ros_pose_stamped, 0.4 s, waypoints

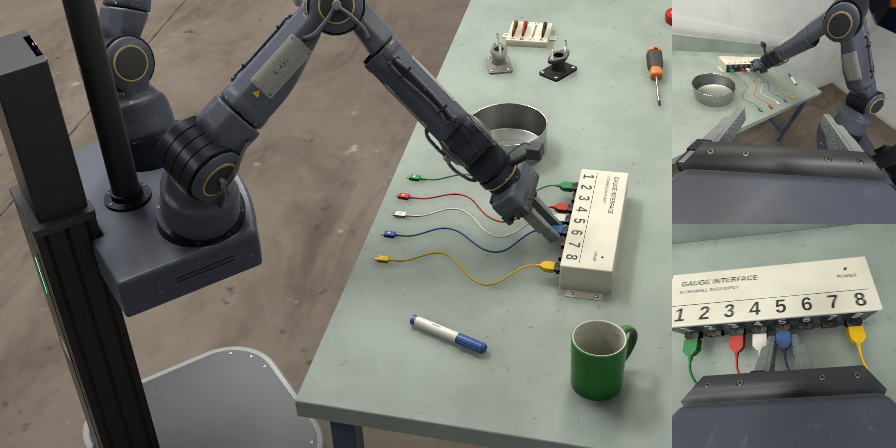R 572 -496 28, 46 -47 -75, -71 -71 1, 22. L 460 85 276, -11 -94 -31, -96 2 28, 110. Camera -383 -1727 1242, 32 73 -60, 88 -47 -9
right_pose: {position: {x: 0.5722, y: -0.4964, z: 0.0280}, orientation: {x: 0.865, y: -0.357, z: 0.325, w: 0.138}}
right_gripper: {position: 0.0219}
left_pose: {position: {x: 0.4597, y: 0.0851, z: 0.2756}, orientation: {x: 0.621, y: -0.518, z: 0.320, w: 0.494}}
left_gripper: {position: 0.1100}

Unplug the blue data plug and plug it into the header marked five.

right_pose: {position: {x: 0.5496, y: -0.4740, z: 0.0665}, orientation: {x: 0.865, y: -0.358, z: 0.325, w: 0.138}}
left_pose: {position: {x: 0.4599, y: 0.0849, z: 0.2755}, orientation: {x: 0.621, y: -0.518, z: 0.320, w: 0.494}}
